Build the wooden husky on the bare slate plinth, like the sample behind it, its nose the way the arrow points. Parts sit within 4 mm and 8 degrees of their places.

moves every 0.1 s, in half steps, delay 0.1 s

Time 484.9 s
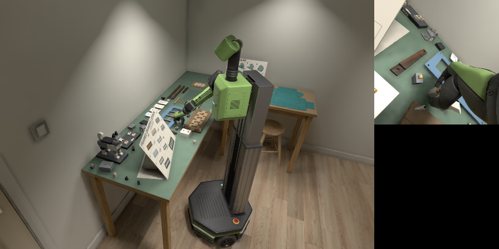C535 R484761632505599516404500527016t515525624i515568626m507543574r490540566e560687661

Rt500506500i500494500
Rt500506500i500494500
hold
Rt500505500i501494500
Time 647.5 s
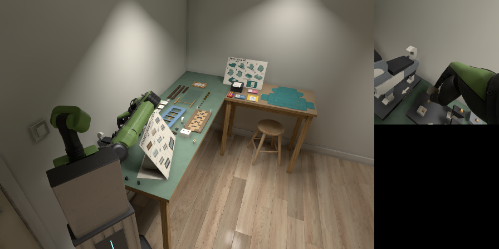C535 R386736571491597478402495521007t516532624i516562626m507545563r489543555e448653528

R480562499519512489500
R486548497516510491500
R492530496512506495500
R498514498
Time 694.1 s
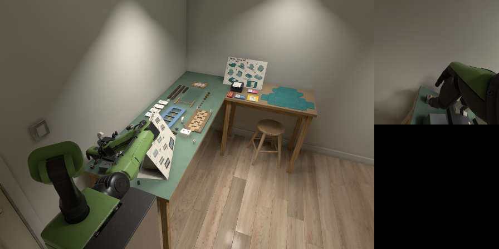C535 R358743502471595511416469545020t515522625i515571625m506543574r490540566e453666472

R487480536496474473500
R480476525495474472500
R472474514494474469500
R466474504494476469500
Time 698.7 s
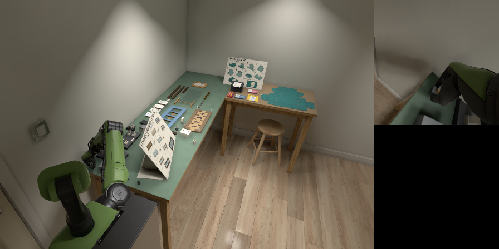C535 R350761508510599506403508521005t515532624i516561625m506543573r490540565e411662469

R500490500499496502500m500500497r500500497
R500482500498496504500m500500497
R500470500495492504500m500500497r500500497
R502456501493486505500
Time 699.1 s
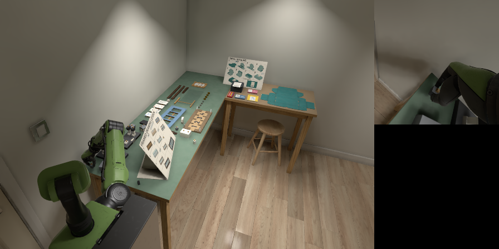C535 R350759508508600505402507518004t515533624i516561625m506544569r490540561e414661469

R502456501493488505500m500500497r500501497
R501476498496494503500
hold
Rt501511497m500501497r500501498
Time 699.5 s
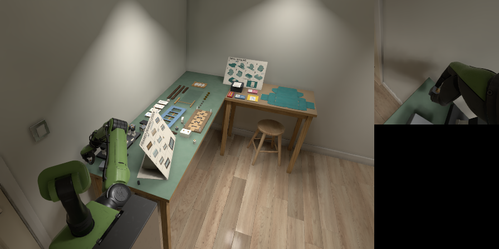C535 R350752508505600502401505511004t515533624i516561625m506544566r490541558e417660469

R500500500
R500494500
R500482500e498482499
R500466500e500466500
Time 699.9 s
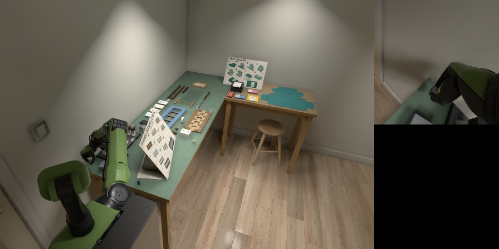C535 R350752508505600502401505511005t515533624i516561625m506545563r490542556e416659469

R501452498e502456501
R501446498e503452499
R501450498e502454501
R501460498e498456499
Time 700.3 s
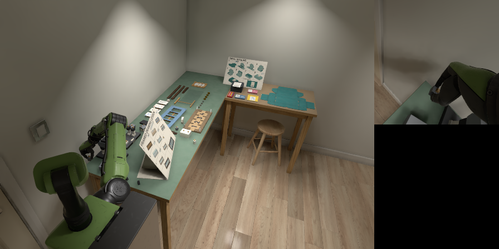C535 R350742508505600502401505511005t515533624i516561625m506545563r490542556e417651469

R501476498e498472499
hold
hold
hold
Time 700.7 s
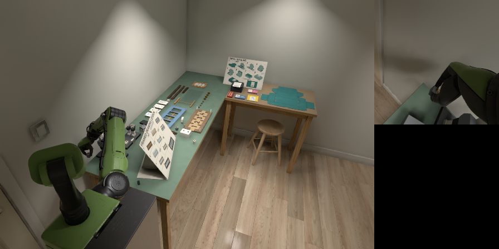C535 R350737508505600502401505511005t515533624i516561625m506545563r490542556e416644469

hold
hold
R509484496493494501500
R519468494486486504500
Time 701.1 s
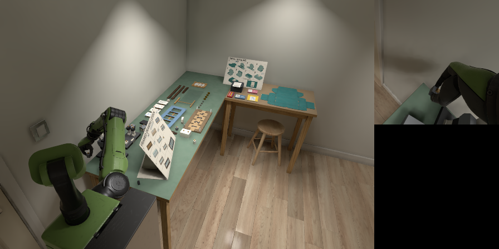C535 R351737508505600502401505511005t515533624i516561625m506545563r490542556e416644469

R530452491480480507500
R537440486476476510500
R539428482474474511500
R536420483476474510500
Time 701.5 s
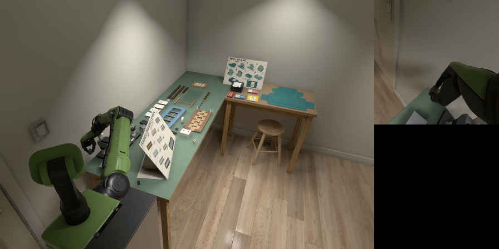C535 R357726505500599487400500495005t515533624i516561625m506545563r490542556e424644470

R533410486479476509500
R529400488481480510500
R524394488485484508500
R522398489486488504500
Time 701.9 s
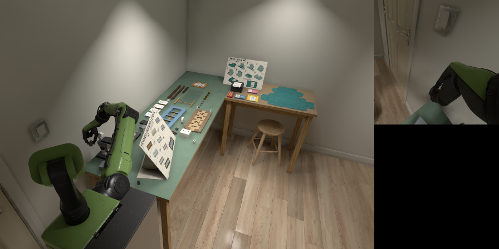C535 R364703502496596472403489479005t515533624i516561625m506545563r490542556e432642470

R516420491490492502500
R510446494496494500500
R505474496
hold
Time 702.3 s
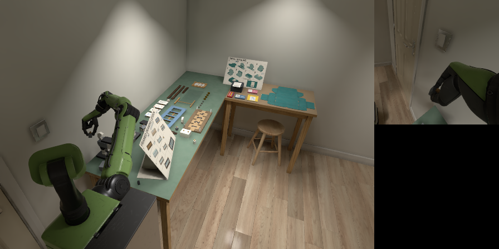C535 R366691501497595467404488475005t515533624i516561625m506545563r490542556e432638469

R501500498
hold
R500498500500500500500
R500490500e502490501
R500474500e502476501
R501462498e502464501
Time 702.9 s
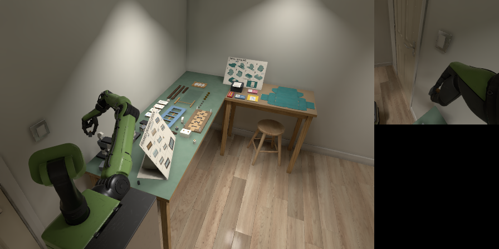C535 R366690501497594467404488475005t515533624i516561625m506545563r490542556e432638469

R499462497e502462501
R499474497e502472501
hold
hold
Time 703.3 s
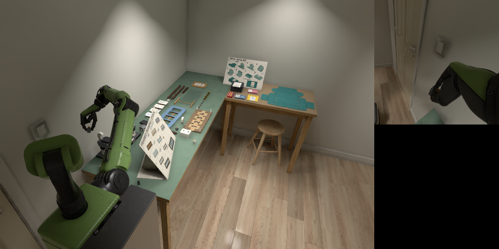C535 R366683501497594467404488474005t515533624i516561625m506545563r490542556e432630469

hold
R500498500
hold
B500500498
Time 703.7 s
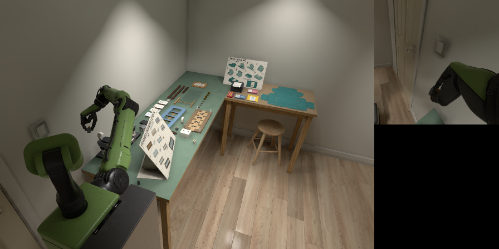C535 R366683501497594467404488474005t515533624i516561625m506545563r490542556e432630469

B498500491
B495500480
R504498500 B491500468
B488500457
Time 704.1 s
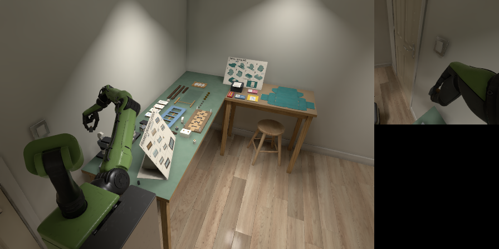C535 R373683503496594467403488478005t515533624i516561625m506545563r490542556e440630468

B485501447
R503500499 B483501438
R502500501 B481501432
B480501427
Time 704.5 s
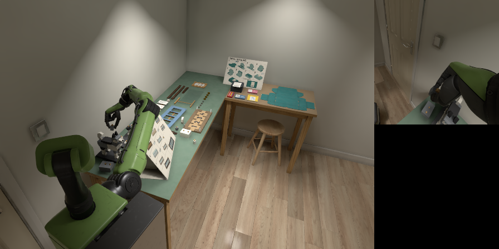C535 R401683507491594468401488492005t515533624i516561625m506545563r490542556e460631464

R502498499 B479502422
B478502420
B478502421
Rt502511497r499501500 B479502424
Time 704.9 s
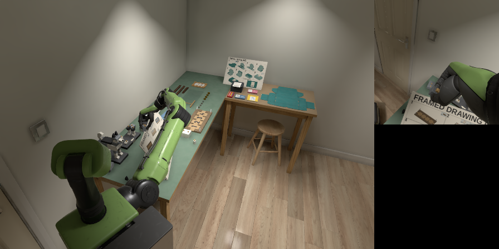C535 R448683506484594471402488514005t515533624i516561625m506545563r490542556e495631451

B480502427
B481501432
B483501440
R496498501 B485501447
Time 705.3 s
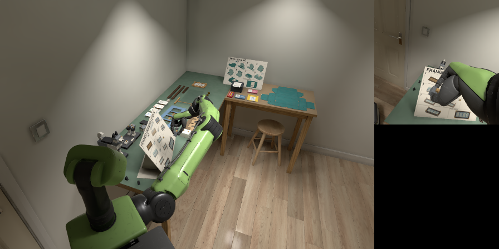C535 R490683495478594475407488535005t516533624i516561625m506545563r489543556e524631431

B488501456
R494500501 B491501467
B495500479
B498500491
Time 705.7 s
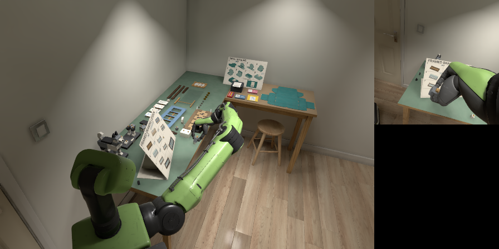C535 R515682484475594479413488547005t516533624i516561625m506545563r489543556e540631416

R495500504 B504500500
B513500507
B524501513
B534501519
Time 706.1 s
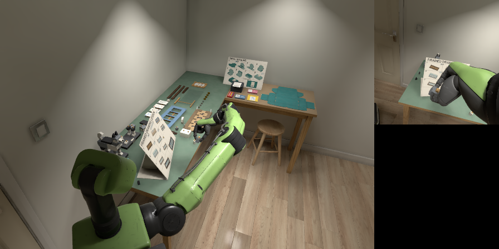C535 R513682486475594479413487547005t516533624i516561625m506545563r489543556e537630420

B543501523
R495502503 B551501527
B558502532
B563502536
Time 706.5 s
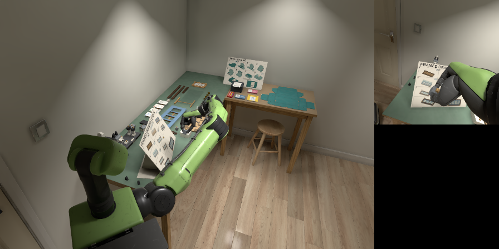C535 R495682504476594477410488542005t516533624i516561625m506545563r489543556e525630438

B567502538
B568503540
R498500498 B570503542
B569503540
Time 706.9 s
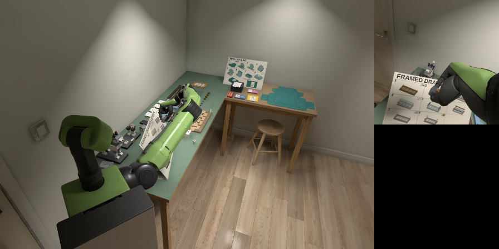C535 R456683536480594474405488529005t516533624i516561625m506545563r489543556e490630478

B566502537
B561502536
B557502533
B550502529
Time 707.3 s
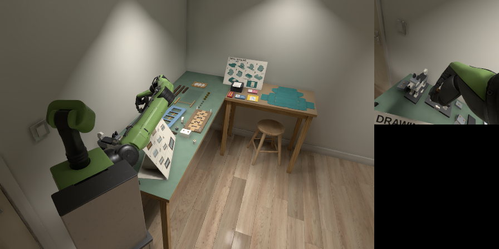C535 R419683559483594472402488519005t516533624i516561625m506545563r489543556e461630504

B541501524
B532501518
R508496497 B522501512
B512501507
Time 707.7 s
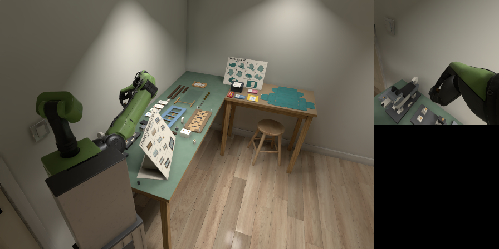C535 R395683571485594470401488512005t516533624i516561625m506545563r489543556e444630517

hold
hold
hold
hold
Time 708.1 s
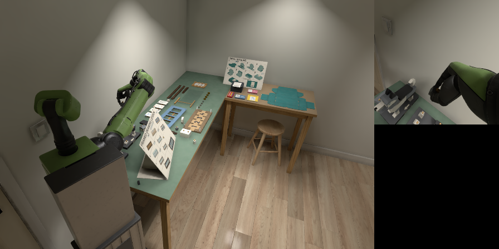C535 R395683572485594471401488512005t516533624i516561625m506545563r489543556e443630518

hold
R498500500
hold
hold
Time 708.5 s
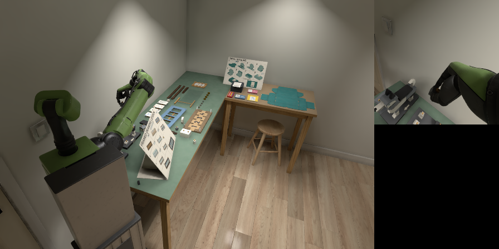C535 R394683572485594471401488511005t516533624i516561625m506545563r489543556e443630518

hold
hold
R500502500 B500500500
R500508500e500508500
R500512500e500512500
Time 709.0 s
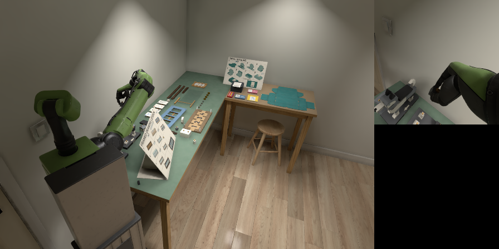C535 R394683572485594471401488511005t516533624i516561625m506545563r489543556e443630518

hold
hold
hold
hold
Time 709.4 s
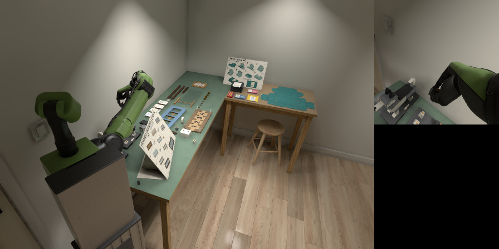C535 R394684572485594471401488511005t516533624i516561625m506545563r489543556e443632518

hold
R487524505504502498500
R477552509508506497500
R466578512511510495500
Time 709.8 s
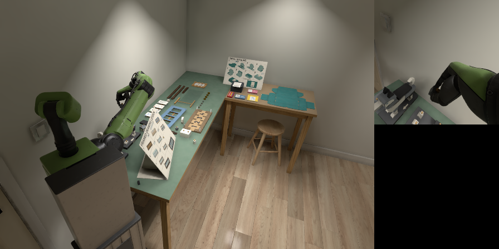C535 R391689573485595474401489513005t516533624i516561625m506545563r489543556e443633519

R462594512515512494500
R465604508517512492500
R470608502517512490500
R474610497519512490500t500511497
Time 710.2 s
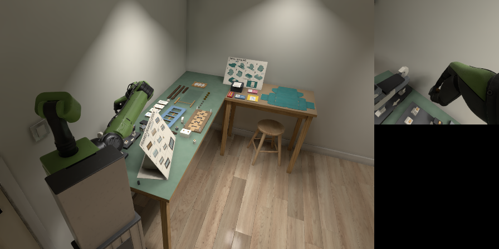C535 R385708575489598484402492519005t516533624i516561625m506545563r489543556e442635520

R479610491522512488500
R486608484522512488500
R493600477520512486500
R499576478515510490500
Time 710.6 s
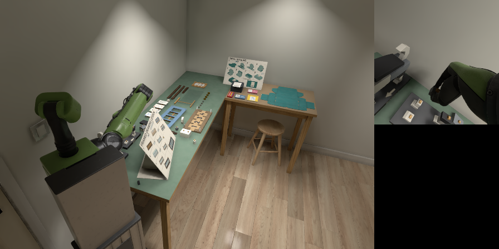C535 R382734572498600500404498528005t515533624i516561625m506545563r489543556e440641522

R500546484511506493500
R501522492506502497500
hold
hold
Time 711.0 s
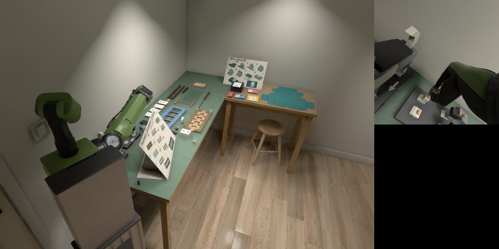C535 R382740570501600506405499530005t515533624i516561625m506545563r489543556e439642523

hold
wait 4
R504506498502498496500
R506512499503496494500
R504512498503498494500
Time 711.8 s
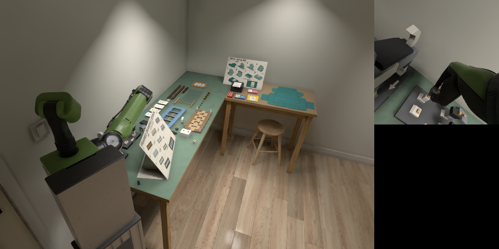C535 R383741570503600507404501529005t515533624i516561625m506545563r489543556e439642523

R502510500
R500506500502502498500
R498504500
R498502498500502498500
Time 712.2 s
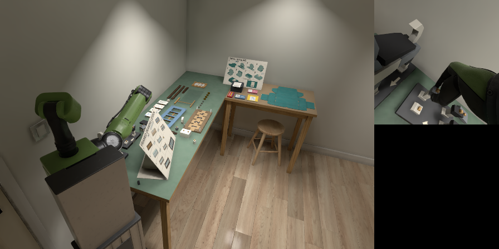C535 R383743570505600508404502530005t515533624i516561625m506545563r489543556e438642523

R500504500500502498500
R500506500502504498500
R498508500502504498500
hold
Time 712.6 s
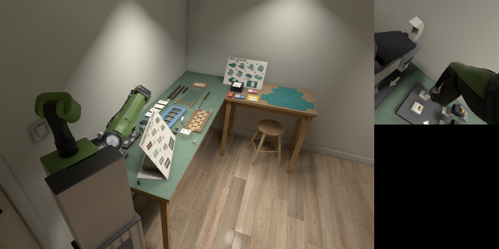C535 R383744570506599509405503531005t515533624i516561625m506545563r489543556e437642524

hold
R500500498500500500500
Rt502511497
hold
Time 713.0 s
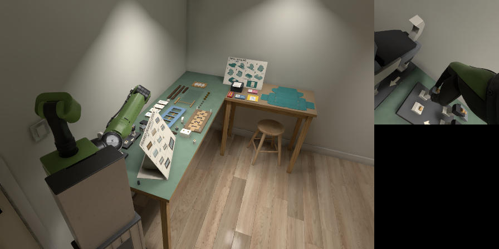C535 R383744570507599509405503532005t515533624i516561625m506545563r489543556e437642524

hold
R500502500502502500500
R498504500502504498500
R498504500502506498500
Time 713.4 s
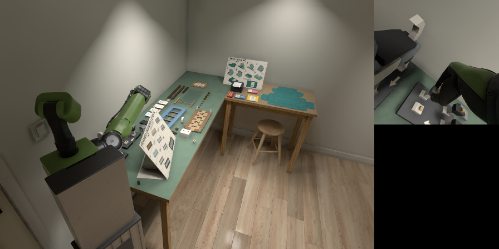C535 R383745570507599510406503533005t516533624i516561625m506545563r489543556e437642524

R498504500
hold
hold
hold
Rt501506499i501495499
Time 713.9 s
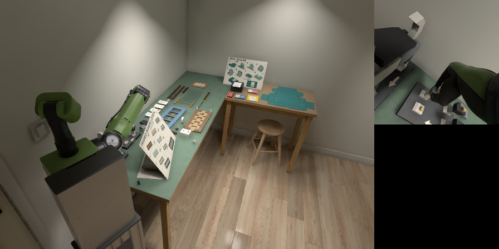C535 R383745570508599510406504535005t516533624i516561625m506545563r489543556e436642524

Rt499500500i500499500
Rt500499500i500502500
Rt500497500i500502500
Rt501496500i500504500
Rt500494500i500506500m500500502r500499502
